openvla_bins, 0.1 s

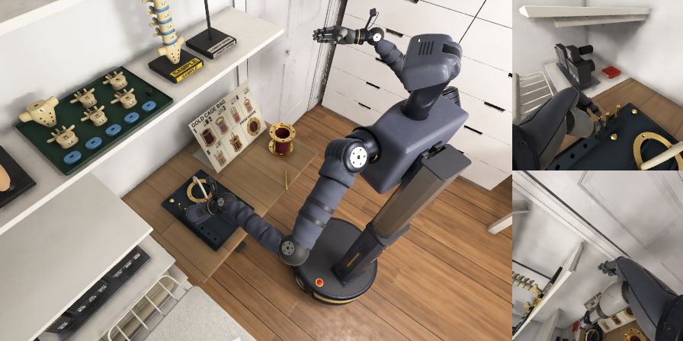R 296 -573 1237, -85 45 -27, -51 -65 56, 96, tips 15 -12 123, 21 106 124, 4 106 125, -13 107 122, -28 104 102. L -268 160 1200, -35 6 94, 84 -42 34, 0, tips 15 -38 125, 16 -59 126, 6 -44 69, -9 -40 61, -21 -40 55. Base. Camera 2058, 0 -57 -82

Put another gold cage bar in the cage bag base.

128 128 128 128 128 128 255 128 128 128 128 128 128 128 128 128 128 128 128 128 128 128 138 114 133 128 133 135 0 128 128 128 128 128 128 128 128 128 128 128 128 128 128 128 128 128 128
